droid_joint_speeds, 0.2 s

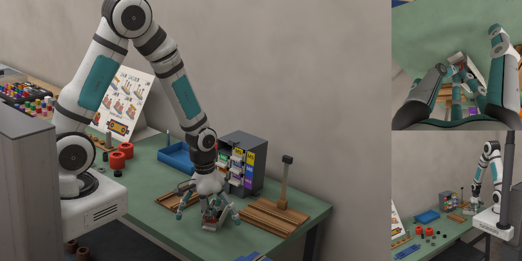R joints 22 20 134 -9 17 -38, 433 -161 52, 12 -10 -99, 90 42 7, 0, tips 0 -6 145, 90 -29 145, 6 7 147, -6 7 147, -90 -29 144. Torso joints 710. Base. Camera -561 -976 852, 69 62 -38, 68 -73 4

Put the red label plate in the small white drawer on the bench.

[0.00, 0.01, 0.01, 0.08, -0.01, -0.07, 1.00, 0.000, 0.000, 0.000, 0.000, 0.000, 0.000, 0.000, 0.000, 0.000, 0.000, 0.000, 0.000, 0.000, 0.000, 0.000, 0.000, 0.000, 0.000, 0.00]
